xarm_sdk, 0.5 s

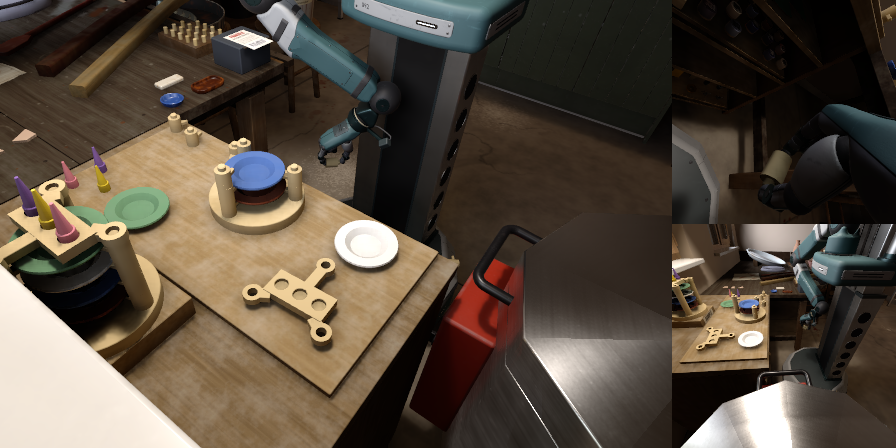R 107 -113 579, -23 -19 -95, 73 -68 -4, 20, tips 15 22 124, 16 68 125, 6 44 64. Camera 912 448 1294, -60 -40 -70, -60 80 5
arm.set_servo_cartesian([107.4, -113.3, 579.0, -177.5, 17.5, 47.9])
arm.set_gripper_position(175)
arm.move_thumb(15.5, 21.7, 124.5)
arm.move_index(15.5, 68.4, 125.2)
arm.move_middle(6.4, 44.3, 64.2)

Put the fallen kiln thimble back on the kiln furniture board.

arm.set_servo_cartesian([107.5, -113.3, 624.1, -177.5, 17.6, 47.8])
arm.set_gripper_position(42)
arm.move_thumb(16.1, 28.4, 123.5)
arm.move_index(15.5, 62.7, 124.1)
arm.move_middle(6.4, 44.4, 64.1)
